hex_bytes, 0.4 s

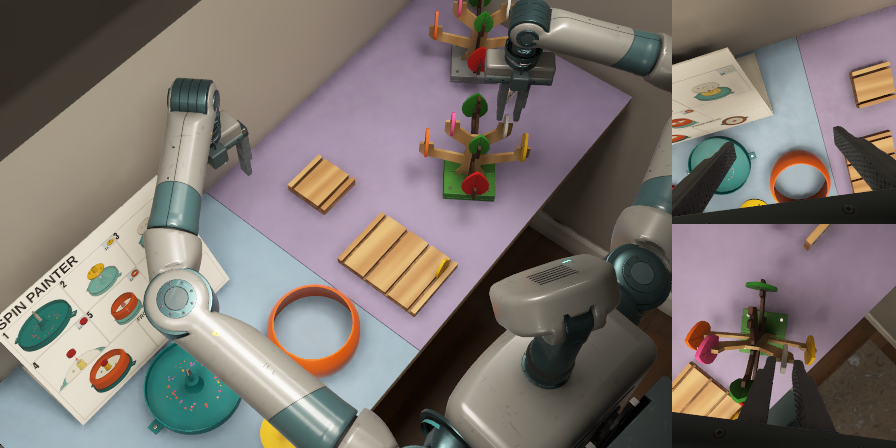R 318 1387 1094, 0 100 0, 100 0 -9, 22. L -259 1329 880, 0 100 0, 75 0 67, 128. Camera 1636, -2 86 51, 100 3 0

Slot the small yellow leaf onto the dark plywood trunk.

5AF7055A27F97F3952D367FD7FC7FC800800800000
